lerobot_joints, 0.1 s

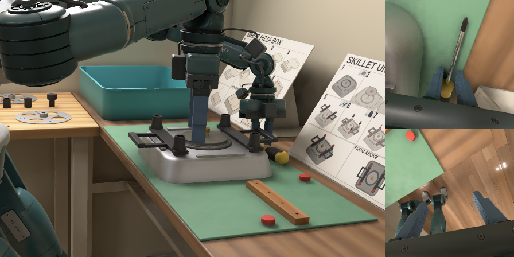R joints 77 66 -67 116 -90 102 -132, 399 -301 1006, -1 0 -100, 0 -100 0, 80. L joints 78 26 -99 45 -80 67 -56, 617 242 821, 5 -15 -99, 96 30 0, 22. Torso joints 400. Base. Camera 321 -1206 1241, 8 96 -25, 100 -6 6
{"right_j1.pos": 77.1, "right_j2.pos": 66.5, "right_j3.pos": -67.3, "right_j4.pos": 115.5, "right_j5.pos": -89.7, "right_j6.pos": 102.2, "right_j7.pos": -131.7, "right_grip.pos": 73, "left_j1.pos": 78.4, "left_j2.pos": 26.4, "left_j3.pos": -98.9, "left_j4.pos": 45.3, "left_j5.pos": -79.6, "left_j6.pos": 67.4, "left_j7.pos": -56.2, "left_grip.pos": 20, "t1.pos": 400.2, "forward.pos": 0.0, "left.pos": 0.0, "turn_left.pos": 0.0}

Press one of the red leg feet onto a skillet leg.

{"right_j1.pos": 77.1, "right_j2.pos": 66.5, "right_j3.pos": -67.3, "right_j4.pos": 115.6, "right_j5.pos": -89.7, "right_j6.pos": 102.2, "right_j7.pos": -131.6, "right_grip.pos": 73, "left_j1.pos": 79.6, "left_j2.pos": 27.6, "left_j3.pos": -98.9, "left_j4.pos": 47.2, "left_j5.pos": -79.7, "left_j6.pos": 68.3, "left_j7.pos": -55.4, "left_grip.pos": 20, "t1.pos": 400.3, "forward.pos": 0.0, "left.pos": 0.0, "turn_left.pos": 0.0}
